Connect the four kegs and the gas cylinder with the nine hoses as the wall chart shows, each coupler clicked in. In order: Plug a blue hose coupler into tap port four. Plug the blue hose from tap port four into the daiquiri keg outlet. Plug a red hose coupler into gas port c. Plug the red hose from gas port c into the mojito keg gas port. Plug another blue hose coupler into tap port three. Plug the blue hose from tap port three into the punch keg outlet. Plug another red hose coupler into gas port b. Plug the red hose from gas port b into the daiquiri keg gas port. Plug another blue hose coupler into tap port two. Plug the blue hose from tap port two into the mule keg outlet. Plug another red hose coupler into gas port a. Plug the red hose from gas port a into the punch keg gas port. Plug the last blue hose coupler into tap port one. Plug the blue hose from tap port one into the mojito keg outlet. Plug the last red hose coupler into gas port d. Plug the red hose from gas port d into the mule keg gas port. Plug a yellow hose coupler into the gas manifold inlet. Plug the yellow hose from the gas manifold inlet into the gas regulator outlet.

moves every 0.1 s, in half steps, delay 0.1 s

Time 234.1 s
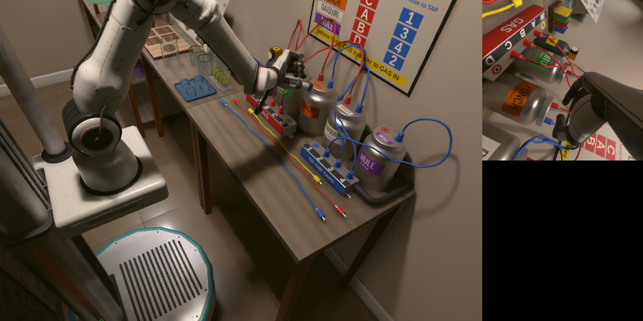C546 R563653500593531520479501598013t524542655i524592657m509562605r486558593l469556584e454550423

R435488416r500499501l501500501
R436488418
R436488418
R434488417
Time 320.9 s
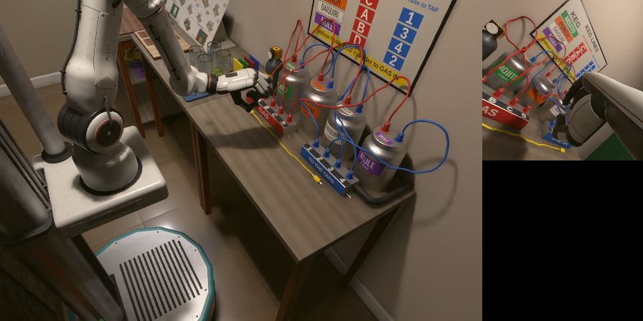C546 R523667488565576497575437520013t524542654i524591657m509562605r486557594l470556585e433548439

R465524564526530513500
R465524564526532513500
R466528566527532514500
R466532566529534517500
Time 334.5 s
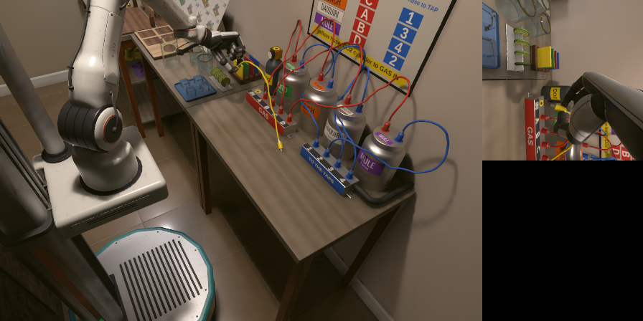C546 R507669548570566473538498593002t525550653i526581656m509564589r486562580l469560572e430558456

R573516526481490448500t502516493
R573522526484492451500
R566524524490494459500
R548518518495496471500
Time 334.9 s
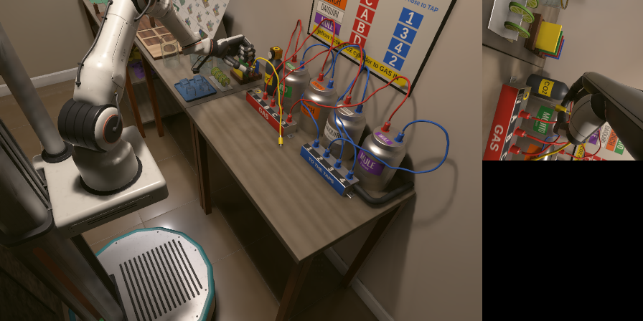C546 R524672554588537470533498594002t525550653i526581656m509564589r486562580l469560572e435573469

R523508507497496484500
hold
Rt502515494i503485492r499500499
Rt501511496i502489495m500500499l500500499
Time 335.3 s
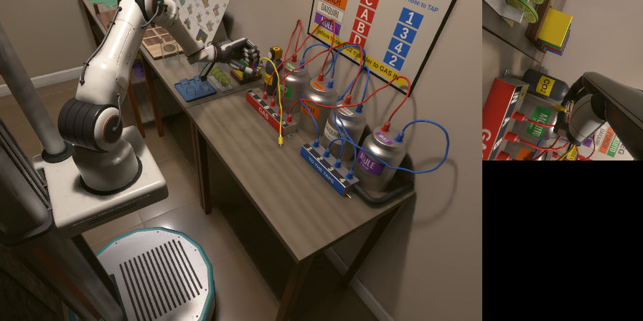C546 R527673555590531471532497595002t525550654i526581656m509564589r486562580l469560572e436577471

R500498500502500499500t501507498i501493497r499500498
Rr500500499
R499498498
Rm500500501l501500501
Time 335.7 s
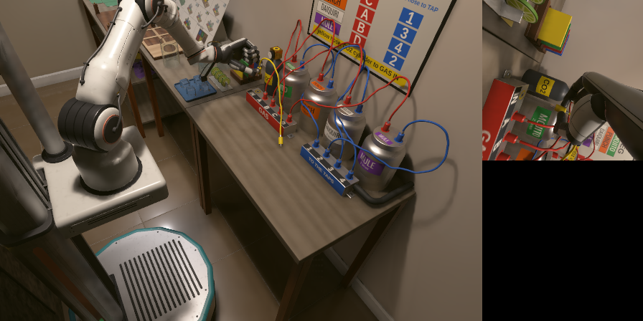C546 R527673555591531471532496595003t525549654i526581657m509564588r486561578l468560571e436578471

hold
R500518497498500501500
R502550496497498503500
R503572497
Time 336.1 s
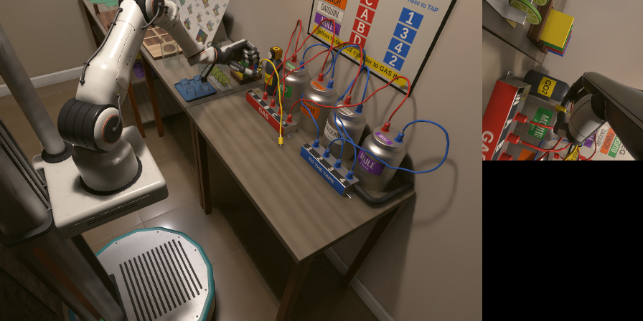C546 R527678555590531471532498595003t525549654i526581657m509564589r486561579l468560572e437580473

R502578499497498500500t500506498
R500560497
R500536497498498501500i501493497
R500516497t501508497i502492496
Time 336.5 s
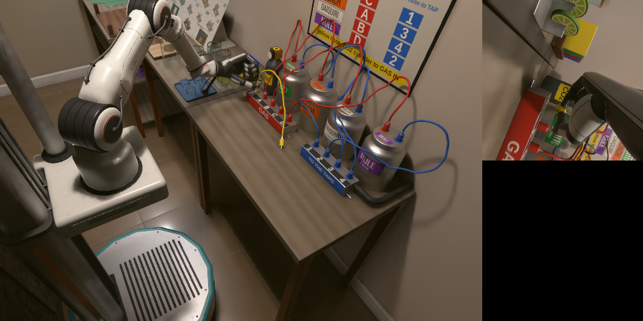C546 R528692555591531471531500595003t525549655i526581657m509564589r486561579l468560572e439590477

R497510497t501510496i502491495
R497510497t500506498i501493497
R499508498
R500506497t501506498
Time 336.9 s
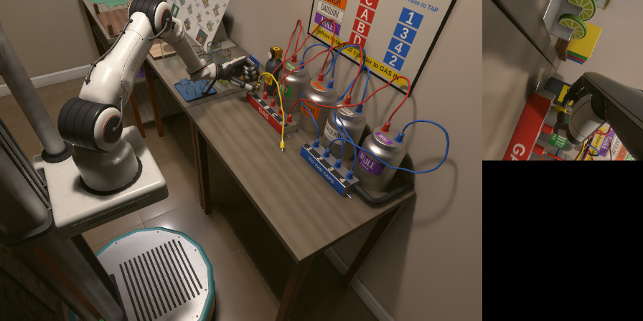C546 R527694555590531471531500595003t524549655i526581657m509564589r486561579l468560572e439591478

Rt502508497i502492496
Rt502509496i502490495
Rt502511495i502489494
Rt502512495i502487493
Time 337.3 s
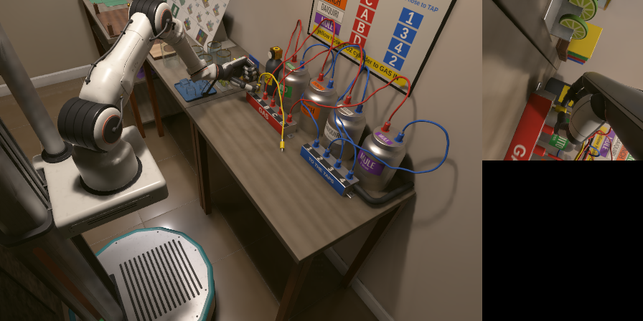C546 R528694555590531471531500595002t524549654i526581657m509564589r486561579l468560572e439591478

R499504496t503516493i503484491
R499506496
R498510494t503517493i503484491
R498512494
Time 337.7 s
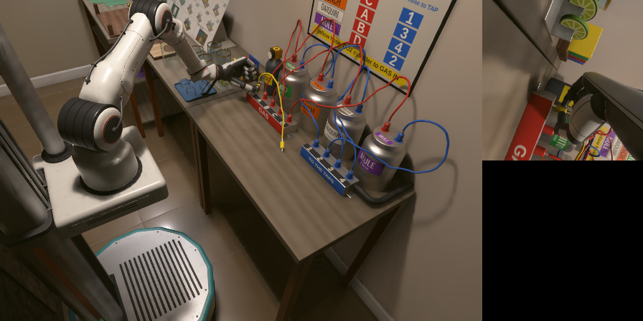C546 R528695555590532471531500595002t524550654i526581656m509564589r486561579l468560572e439592478

R498512494
R498516494
R499520493
R498524491
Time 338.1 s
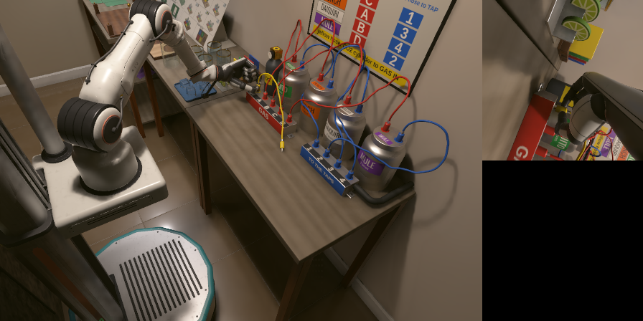C546 R527696555590532471531499595001t522550654i526581656m509564589r486561579l468560572e439593478

R500526490
R500526490
R500526490
hold
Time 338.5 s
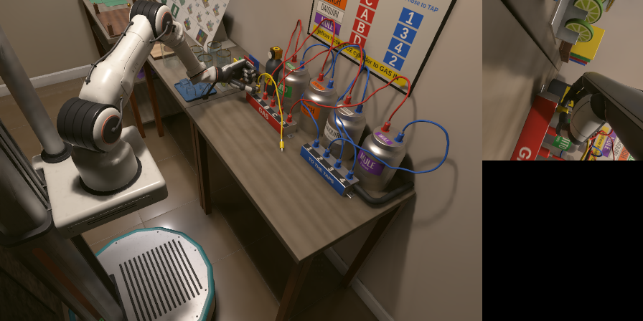C546 R527697555590532472530498595001t520550653i526581656m509564589r486561579l468560572e439594479

hold
hold
R501520489
R500518487
R498522488
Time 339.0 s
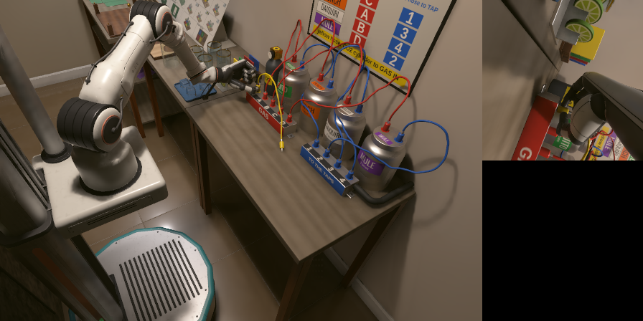C546 R527697555590532472530498595001t519551653i526581656m509564589r486561579l468560572e439593478

R497524493
R502520496
R505520496
R505520493
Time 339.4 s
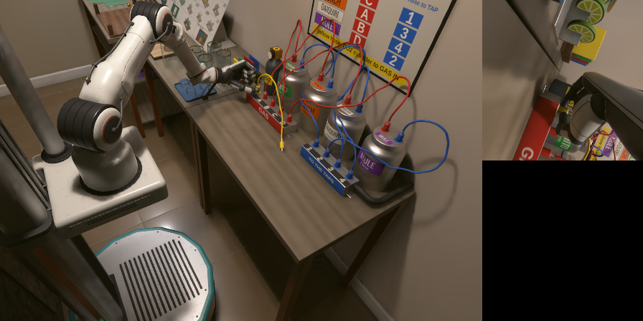C546 R527698555590532471531499595001t520550654i526581656m509564589r486561579l468560572e439594479

R505520491
R502520490
R500520490
hold
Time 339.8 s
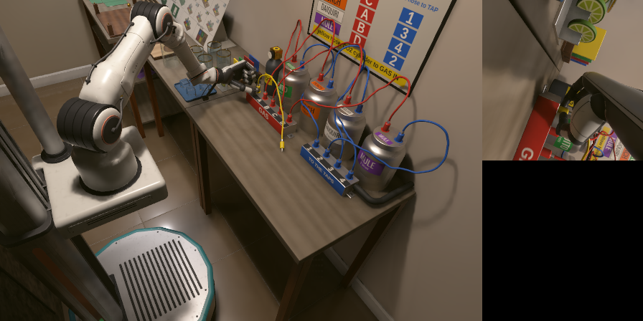C546 R527698555590532472530498595001t520550653i526581656m509564589r486561579l468560572e439594479

hold
R502510496t503508497i501491496
R500500500t500501500i500499500l500500501
R498498501t500499500i500501500l500500501
R491496502t500499500i500502500l501500500
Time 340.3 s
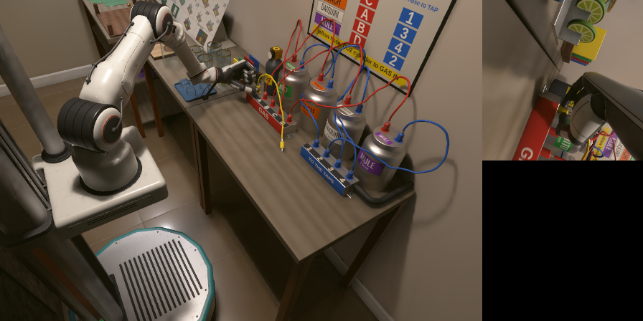C546 R527698555590532471531500595004t520548654i526581657m509564589r486561579l468560572e439594479

R481494505t501499499i500502499l501500500
R465490505t501498499i500503499
R450486492496496501500t502494500i499508500m500498506r500498505l501497503
R434482476490492503500t503496501m500497510l500498503
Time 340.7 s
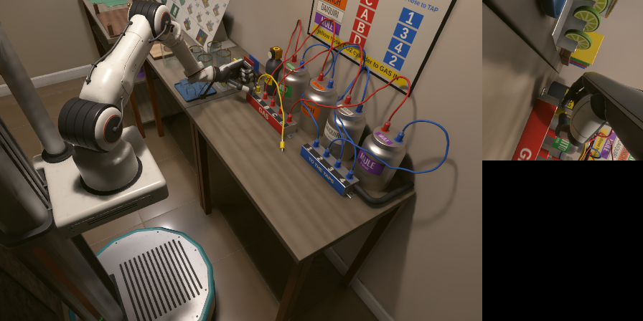C546 R522697557591532472530500595007t520546653i526584656m509564589r486561579l468560572e435591479

R419476460485486507500m500497511r500497510l501499506
R413468449482480512500t502500501m500500509r500499506l501499504
R429464447479478519500m500501506l502497505
R447466447479476528500t501500500m500501504r500500503l501498505
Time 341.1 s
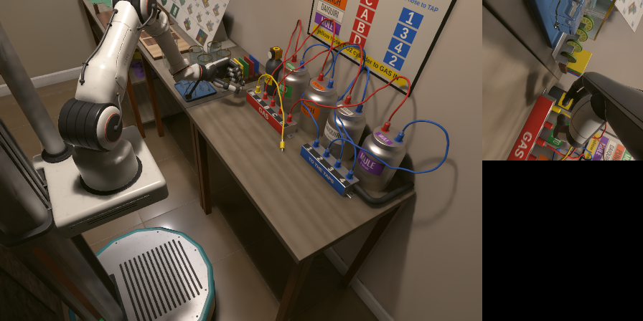C546 R504692549592535480516513598012t523542655i525591656m509561602r486558588l469557578e428573470

R465468446481478531500l501499505
R479466445485480530500r500500503l500500503
R493464447489482532500r500500503l500500502
R506464449491486530500r500499502
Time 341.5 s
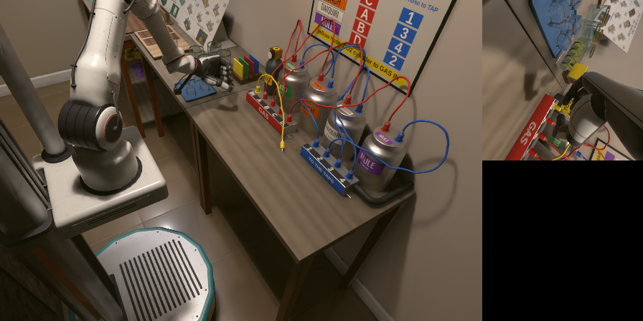C546 R497686539586550491494526596013t524542654i525591656m509562605r486558592l470555584e429555453

R515466452493488529500r500499502
R521470455494488528500
R525470457496488527500
R527474460496488524500
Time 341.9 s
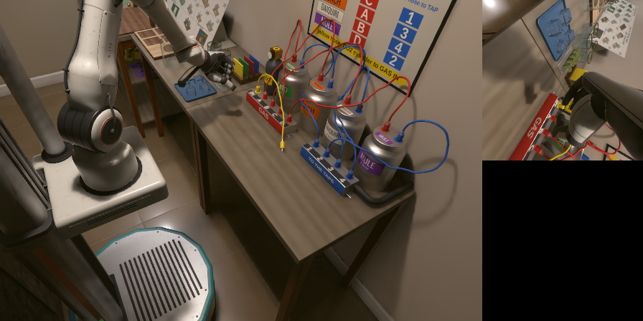C546 R499680529575566497478528593013t524542654i525591656m509562605r486557594l469555584e432547438

R525482464495490519500
R520488474496492514500
R515490480499492511500
R517490479499492511500
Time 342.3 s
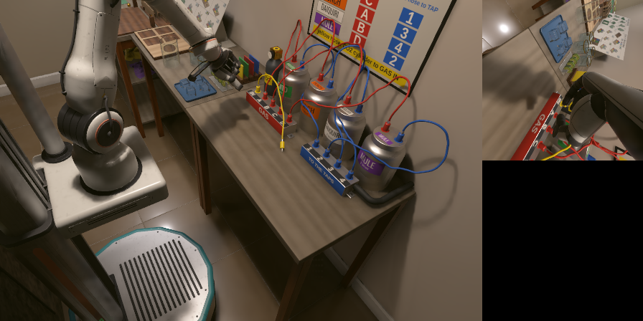C546 R503676524566575501467528590013t524542654i525591656m509562605r486557594l469555584e434545432

R521488472498490514500
R527486463497486518500
R530486458496484521500
R530486458495484522500
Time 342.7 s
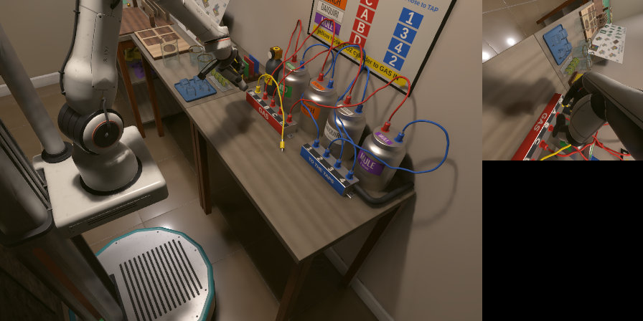C546 R507674518557582505456525586013t524542654i525591656m509562605r486557594l469555584e438544428

R531490459495484522500
R533492458495484522500
R533496458495482522500
R531500459495482522500
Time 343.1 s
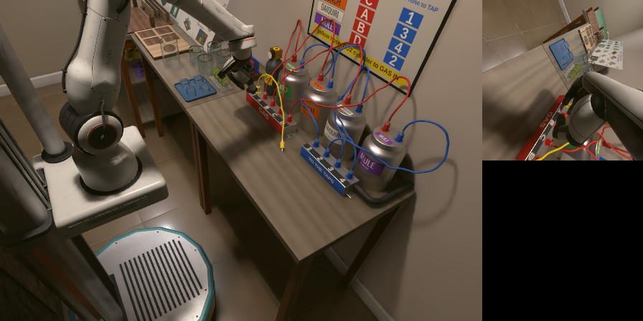C546 R513672510542590510441519579013t524542654i525591656m509562605r486557594l469555584e446547427

R530504458495480522500
R530506458493478521500
R533508458493474521500
R533510458493474521500
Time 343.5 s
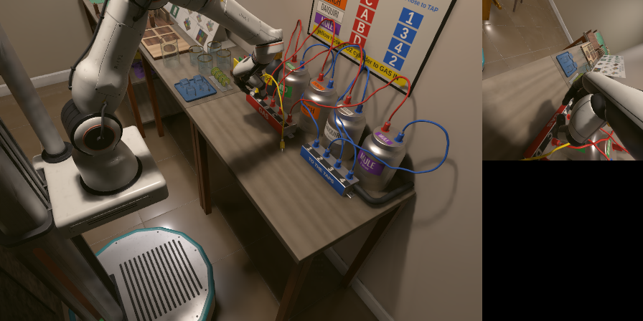C546 R518673502526596512427511567013t524542654i525591656m509562605r486557594l469555584e457554428

R533514455492472519500
R532518457493470516500
R533524458494468515500
R536528458494464515500
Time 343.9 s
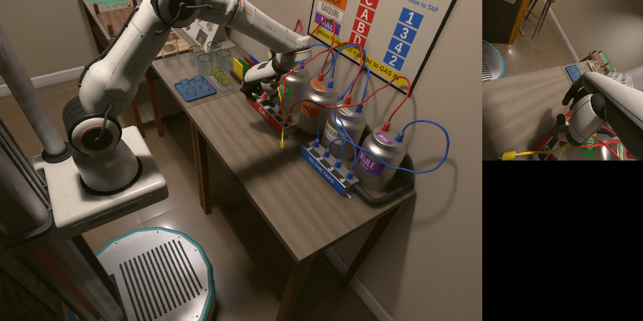C546 R524676493510599513412503548013t524542654i525591656m509562605r486557594l469555584e471565430

R538534464492462512500
R541540467492462509500
R540548473492460506500
R544554478491460502500
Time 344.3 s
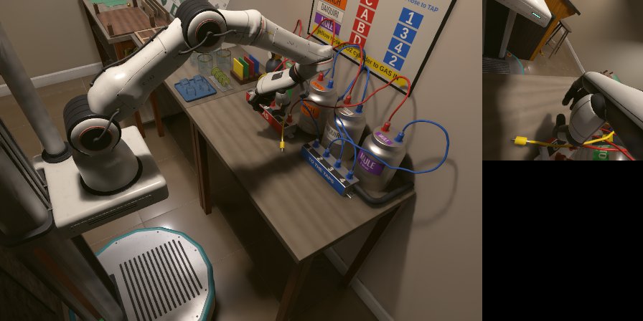C546 R532683486498599511402496522013t524542654i525591656m509562605r486557594l469555584e483584435

R547566491493470498500
R551578500498482494500
R547580508500492490500
R538566513501498489500
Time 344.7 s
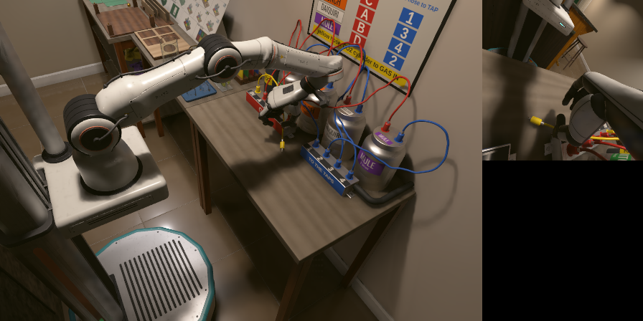C546 R543698484496600508400496502013t524542654i525591656m509562605r486557594l469555584e490609439

R522538511
R509514505
hold
hold
